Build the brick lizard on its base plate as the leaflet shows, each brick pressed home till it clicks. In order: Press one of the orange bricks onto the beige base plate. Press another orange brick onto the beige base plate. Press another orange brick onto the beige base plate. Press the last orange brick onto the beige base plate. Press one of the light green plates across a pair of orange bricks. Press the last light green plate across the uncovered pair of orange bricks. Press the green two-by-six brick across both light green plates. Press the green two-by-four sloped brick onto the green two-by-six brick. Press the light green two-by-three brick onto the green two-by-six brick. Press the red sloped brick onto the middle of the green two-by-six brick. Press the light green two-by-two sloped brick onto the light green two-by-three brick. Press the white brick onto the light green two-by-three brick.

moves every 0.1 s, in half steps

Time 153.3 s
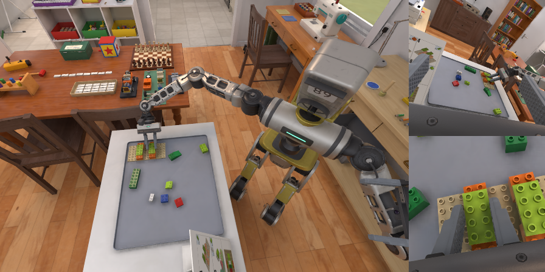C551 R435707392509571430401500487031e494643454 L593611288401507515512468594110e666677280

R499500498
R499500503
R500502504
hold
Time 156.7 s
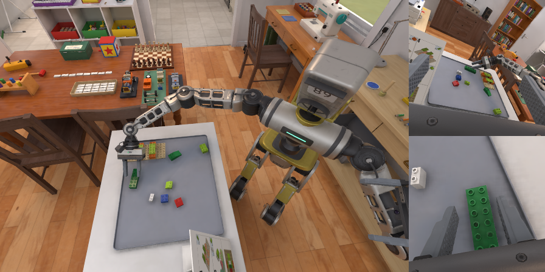C551 R419705353499571429400500501048e481650426 L593611288401507515512468594110e666677280

R500544500
R499544498501500502500
R500530500
R500514500
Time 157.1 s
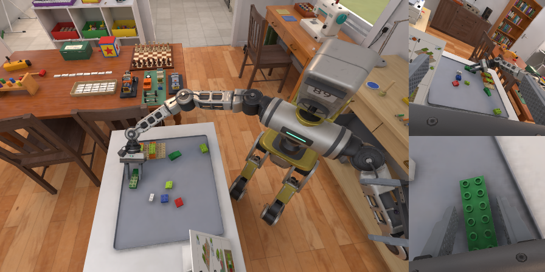C551 R419713353499571429400499501048e481652424 L593611288401507515512468594110e666677280

hold
hold
R500500500500500500460
R500500500500500500460
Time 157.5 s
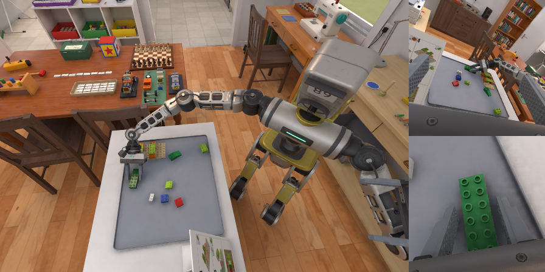C551 R419714353499571429400499502048e481653424 L593611288401507515512468594110e666677280

R500500500500500500460
R500500500500500500490
R501496502500502500490
R501478506500506500490
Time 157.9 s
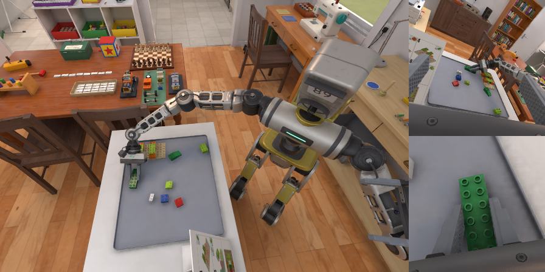C551 R419714353498571429400499502030e481652424 L593611288401507515512468594110e666677280

R501458513500514500500
R502454522500524500500
R502460529499532498500
R504470533499536498500
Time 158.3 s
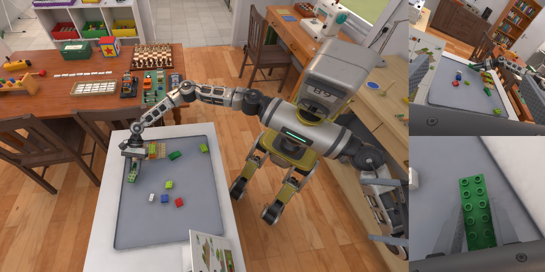C551 R420705358487571431402500519030e484647436 L593611288401507515512468594110e666677280

R504476533500538500500
R503482536500538500500
R503486536500538500500
R503490536499538498500
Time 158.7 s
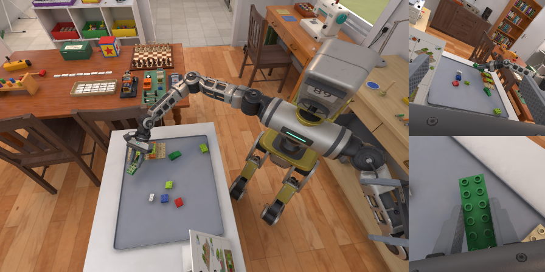C551 R420701364470571436409499542030e489643447 L593611288401507515512468594110e666677280

R503490536499538498500
R504492537500538500500
R504492537500538500500
R502494538500538500500
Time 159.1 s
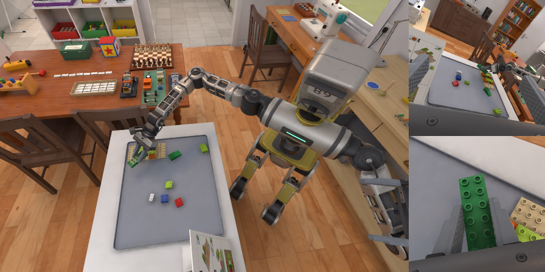C551 R422699372454571446424500565030e494642454 L593611288401507515512468594110e666677280

R502496538500540500500
R504498537500540500500
R505500539500538500500
R505502539500538500500
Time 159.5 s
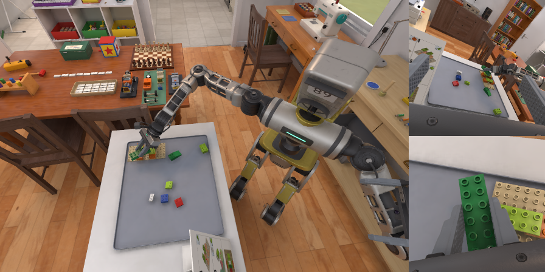C551 R423698380440570462446500584030e497642458 L593611288401507515512468594110e666677280

R505502539500538500500
R505504539499538498500
R507506538499538498500
R506510534500534500500
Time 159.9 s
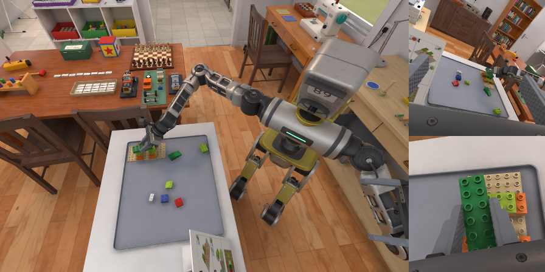C551 R424699389432571482475500597030e498641459 L593611288401507515512468594110e666677280

R505514527500526500500
R502520515502514499500
R501524506502506499500
R501516502
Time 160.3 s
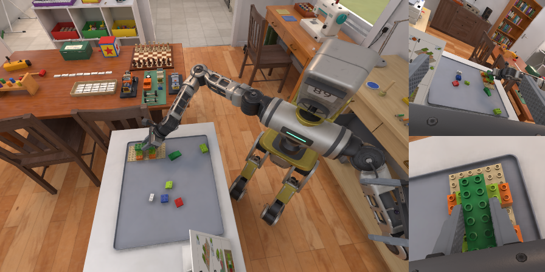C551 R425703393430571491487500599030e497642458 L593611288401507515512468594110e666677280

hold
hold
R500508500
R500516500
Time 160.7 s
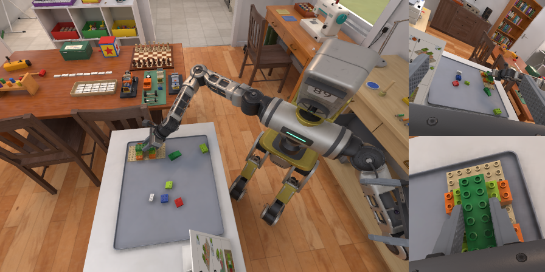C551 R425704393430571491487500599030e496642458 L593611288401507515512468594110e666677280

R500526500499500498500
R500530500500500496500
R500532500
hold
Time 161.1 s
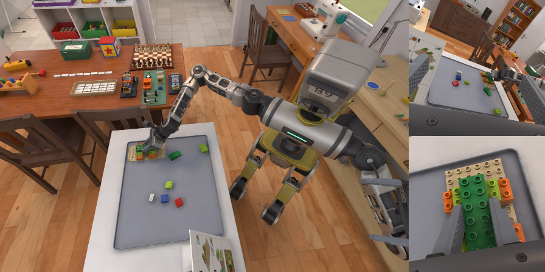C551 R425706393430571491487500599030e496642457 L593611288401507515512468594110e666677280

hold
R500514500501500497505
R500502500502500499510
R500500500
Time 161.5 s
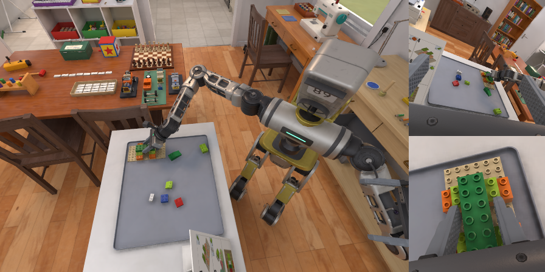C551 R425707393430571491487500599040e496642457 L593611288401507515512468594110e666677280

R499490498
R502474499
R504456500500498500500e513502513
R526452493500488496500e519502524
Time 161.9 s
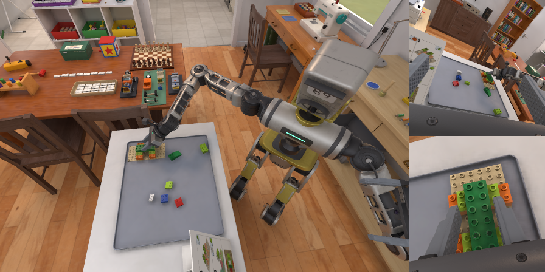C551 R426700393430571490486500599040e497642459 L593611288401507515512468594110e666677280

R550460486501478490507e525500529
R565476479502472487500e525498529
R573494477503468486500e522498524
R575506478506466487500e521498520
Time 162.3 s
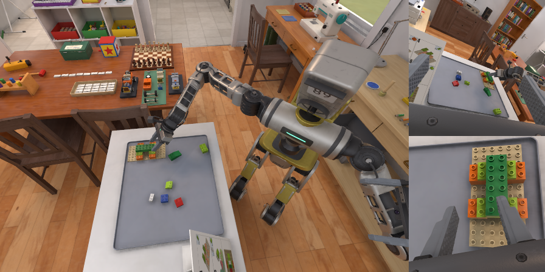C551 R440696388441577478465500594047e503642464 L593611288401507515512468594110e666677280

R576514479506466487500e517500516
R575524480506468487500
R570530481506470487500
R554538486505476490500
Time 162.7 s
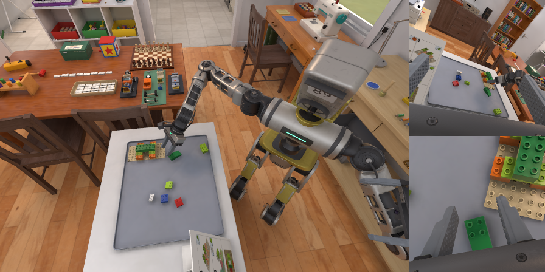C551 R456701384454583469444500583047e506641467 L593611288401507515512468594110e666677280

R534542491503486493500
R516528495502494496500
hold
hold
hold
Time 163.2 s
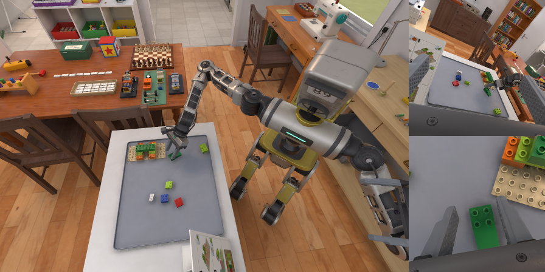C551 R459706383458585469441500580047e505641466 L593611288401507515512468594110e666677280

hold
R497524499498498501500
R496546500
R497544502
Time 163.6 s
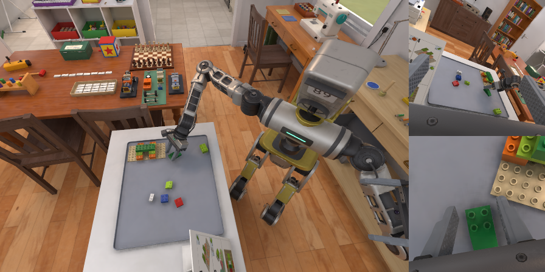C551 R458712383458585468440500580047e504641466 L593611288401507515512468594110e666677280

R500528500
R500514500
hold
R500500500
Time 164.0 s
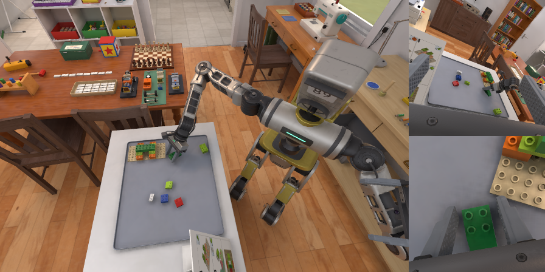C551 R458715384458585468440500580047e503641465 L593611288401507515512468594110e666677280

R502500499500500500460
R500500500500500500460
R500500500500500500469
hold
R500496500
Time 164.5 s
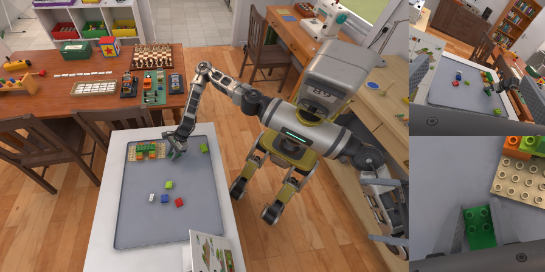C551 R458715383457585468440500580031e503641464 L593611288401507515512468594110e666677280

R497474502
R490448503500506500500
R475430513500516500500
R459424521500526500500
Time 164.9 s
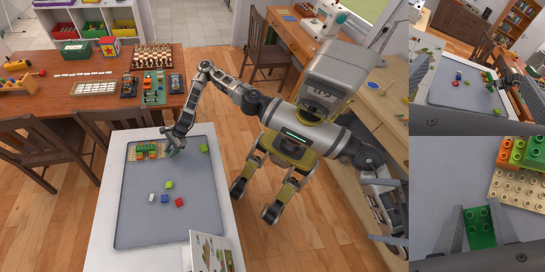C551 R456705385456585470444500583031e505640466 L593611288401507515512468594110e666677280

R447436525500534500500e493506497
R443458525502538499500e484508489
R441478526502538499500e480506482
R442490528501538502500
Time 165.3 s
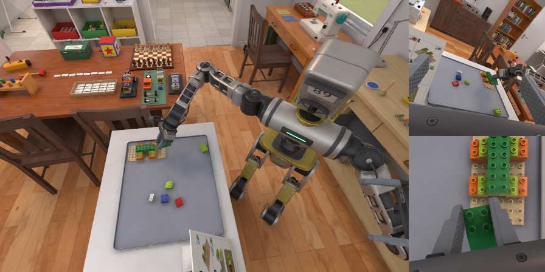C551 R444695390450585483468500595031e503642464 L593611288401507515512468594110e666677280

R450504526501532502500
R460514519500526500500
R477524512500514500500
R492526502
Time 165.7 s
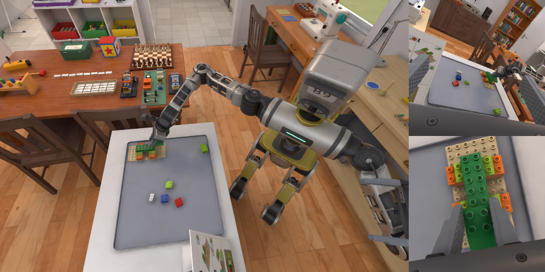C551 R435697395448585493487500599031e499642461 L593611288401507515512468594110e666677280

R500516500
R500506500500500500500
hold
hold
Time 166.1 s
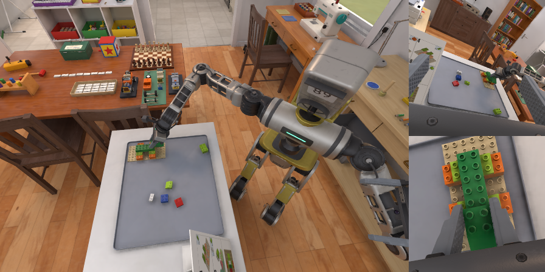C551 R435700395448585493487500599031e499642461 L593611288401507515512468594110e666677280

hold
R499504498
hold
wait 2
R499498498
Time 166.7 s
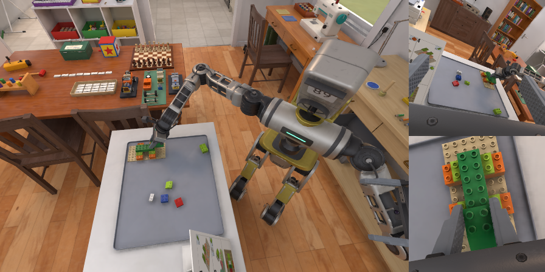C551 R435700395448585493487500599031e499642460 L593611288401507515512468594110e666677280

R498498497
R499498498
R502500503
hold
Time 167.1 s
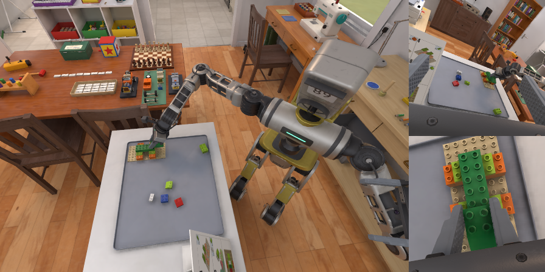C551 R435700394448585493487500599031e499642460 L593611288401507515512468594110e666677280

hold
hold
R500506500
R500512500
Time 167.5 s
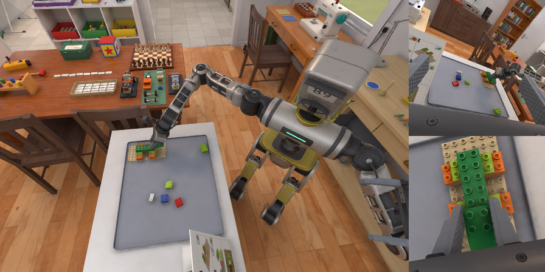C551 R435701395448585493487500599031e499642460 L593611288401507515512468594110e666677280

R500516500
R500516500
R500516500502500499500
hold
hold
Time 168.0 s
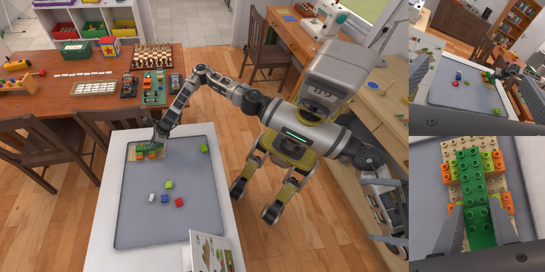C551 R435702395447585493487500599031e499642460 L593611288401507515512468594110e666677280

R500510500502500499505
R500506500502500499510
hold
R498496501
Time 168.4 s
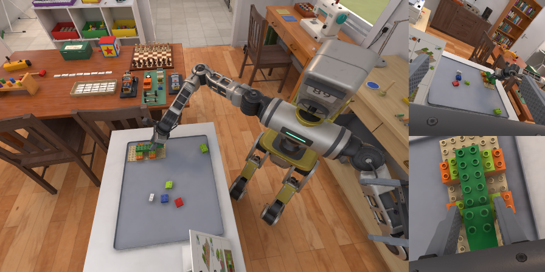C551 R435703394448585493487500599041e498642460 L593611288401507515512468594110e666677280

R501474502
R503454501500498500500
R511456498499486498500
R518470496501472497523
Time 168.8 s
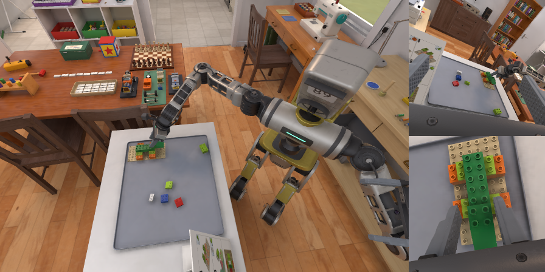C551 R437695394449585490480500598041e500641462 L593611288401507515512468594110e666677280

R522484498501466497500
R524492497502464496500e521502522
R526496496501462495500e520504521
R528498497501462495500e520504518
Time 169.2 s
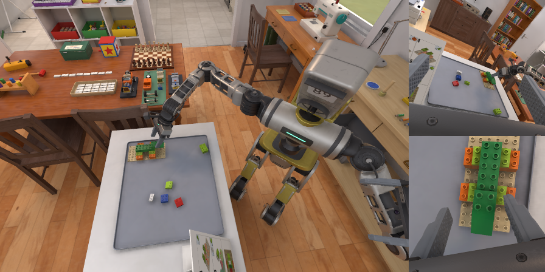C551 R442693394456587477454500589064e505641466 L593611288401507515512468594110e666677280

R528498499502462496500e519502516
R527498498502462496500e517502513
R527500498502464496500
R527500498502464496500
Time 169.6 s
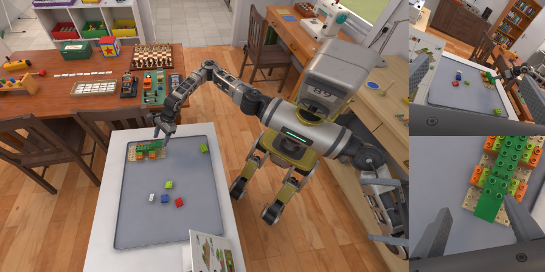C551 R447693393464588469434500575064e509642469 L593611288401507515512468594110e666677280

R528500499503462498500
R528500499503462498500
R528500499503462498500
R528500499503462498500
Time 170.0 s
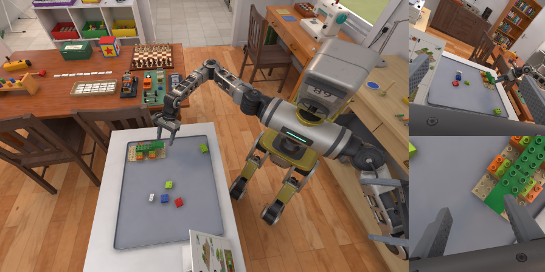C551 R453692393476589463416499554064e511642471 L593611288401507515512468594110e666677280

R528500499503464498500
R529500501503464498500
R527502502503462498500e502508499
R527502502505462497500
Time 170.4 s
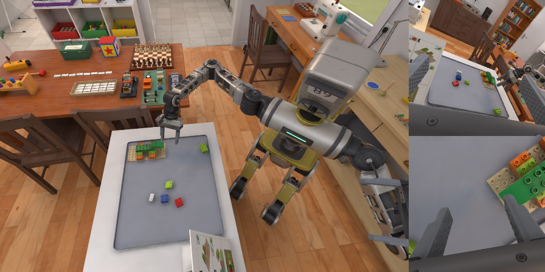C551 R460693393489591460403500525064e512642471 L593611288401507515512468594110e666677280

R528500499504462500500
R529502501504464500500
R527502502504464500500
R527502502504462500500
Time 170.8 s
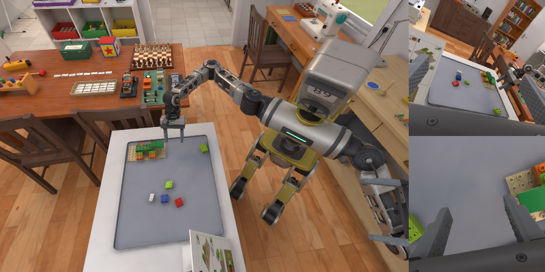C551 R465693394499592461400500501064e511642471 L593611288401507515512468594110e666677280

R527502502504462500500
R527502502504464500500
R525502503504464500500
R525502503503462501500e494504494
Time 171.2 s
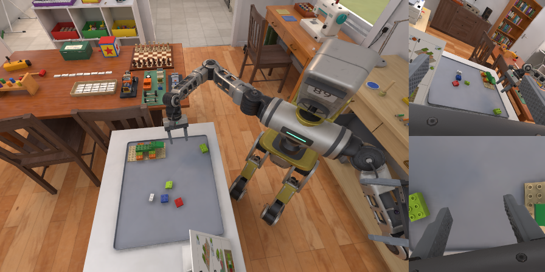C551 R471693394509593466404500473064e510642470 L593611288401507515512468594110e666677280

R525502503504462502500e494506494
R527502502504464502500e495504496
R528504504504464502500
R526504505504462502500
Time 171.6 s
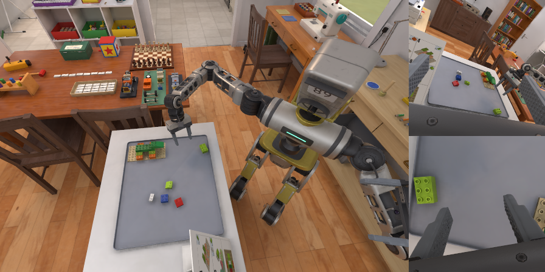C551 R478694395517595473417499445064e509642470 L593611288401507515512468594110e666677280

R525504503504462502500
R525504503503464501500
R524504504504464502500
R525504506504464502500
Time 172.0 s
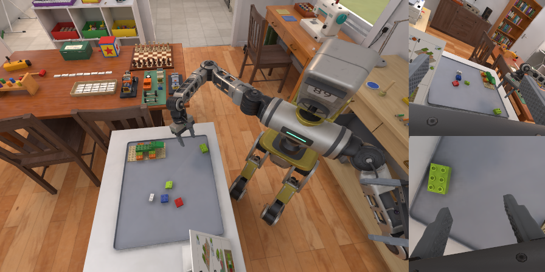C551 R483695396522596481435500424064e508642469 L593611288401507515512468594110e666677280

R525506503502462503500
R524506504502462503500
R524506504502464503500
R524506504502464503500e497504495
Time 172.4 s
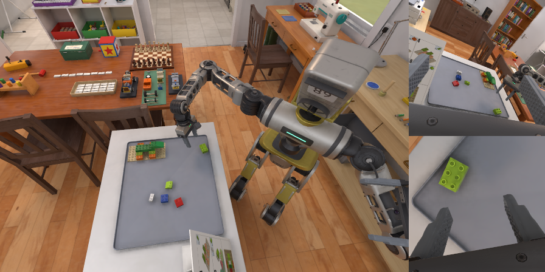C551 R488696397524596489459500409064e507641468 L593611288401507515512468594110e666677280

R524506504502462503500e497504495
R524506504502464503500e497504495
R523508503502464503500
R523508503500462504500
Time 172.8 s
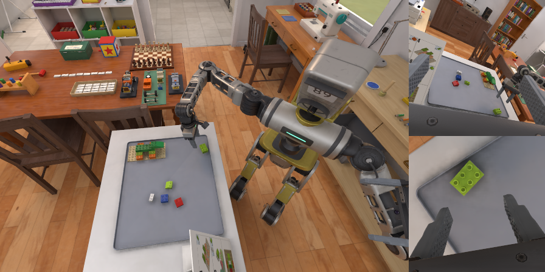C551 R493698397523597496482500402064e506642467 L593611288401507515512468594110e666677280

R523508503500462504500
R522510505500464504500
R524512504499464503500
R523514503499464503500
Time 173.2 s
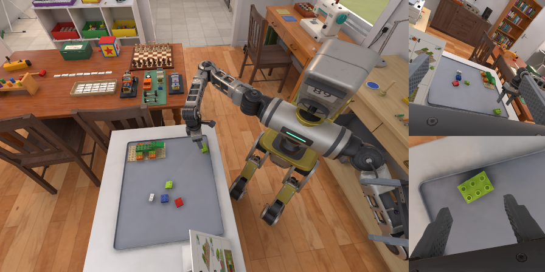C551 R498700398520598503514500401064e505642467 L593611288401507515512468594110e666677280

R522518501499464503500
R520522502499464503500
R516526504499472503500
R513528502499480503500
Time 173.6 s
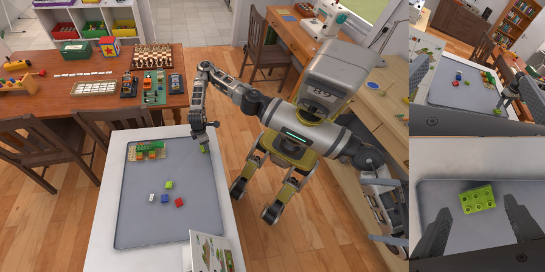C551 R502705399517598507536500407064e504641466 L593611288401507515512468594110e666677280

R507520500
hold
R500500500500500500500
hold
R498502501
R497522502498500501500
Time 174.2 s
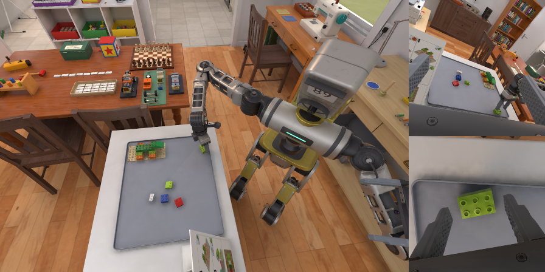C551 R503707398516598507539500408064e504641465 L593611288401507515512468594110e666677280

R498542504498498501500
R499540503
R500528500
R500514500
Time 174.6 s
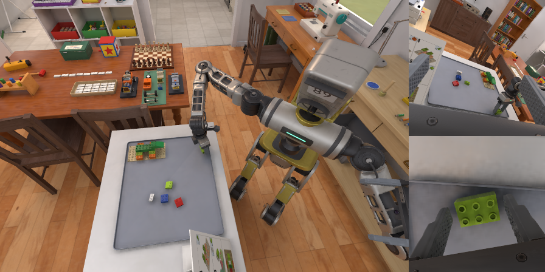C551 R502715399516599507540500408064e503641464 L593611288401507515512468594110e666677280

hold
hold
R500500500500500500460
R500500500500500500460
